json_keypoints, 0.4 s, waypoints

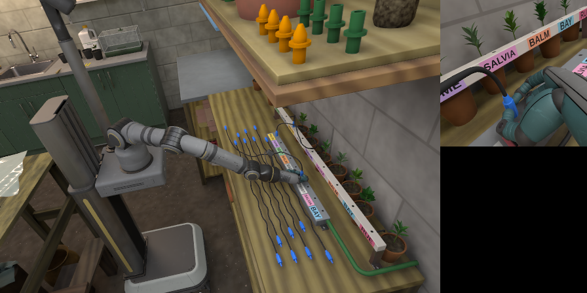R 734 -226 37, 77 44 -46, 50 -87 1, 5, tips 16 27 89, 15 51 92, 6 37 53. Base. Camera 379 -966 814, 5 80 -60, 98 -16 -13
{"arm": {"points": [640.7, -278.0, 91.7, 727.6, -215.0, 36.6, 739.8, -236.4, 36.8], "thumb": [16.1, 26.9, 89.2], "index": [15.5, 50.5, 92.1], "middle": [5.7, 37.5, 52.6]}, "base": [0.0, 0.0, 0.000]}

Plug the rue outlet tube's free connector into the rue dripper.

{"arm": {"points": [600.4, -296.9, 123.5, 681.0, -233.8, 58.8, 696.8, -261.6, 59.4], "thumb": [14.6, 22.9, 90.4], "index": [14.4, 56.1, 92.1], "middle": [5.7, 37.3, 58.9]}, "base": [0.2, -0.1, 0.000]}
